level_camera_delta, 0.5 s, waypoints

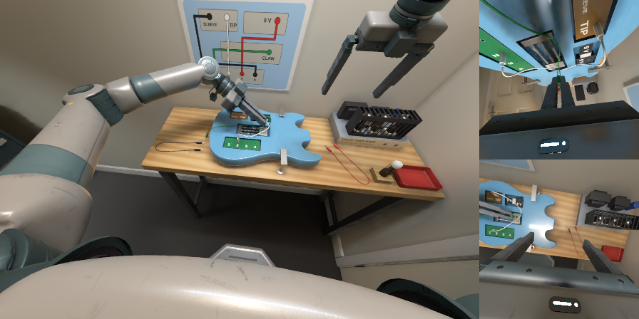R 308 253 413, 2 98 21, 99 0 -12, 128. L 88 428 494, 76 61 -23, 29 0 96, 8. Base. Camera 535, 0 82 58, 100 0 0

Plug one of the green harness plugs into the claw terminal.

R500500500499500500500 L499501495500455500492 B500499500
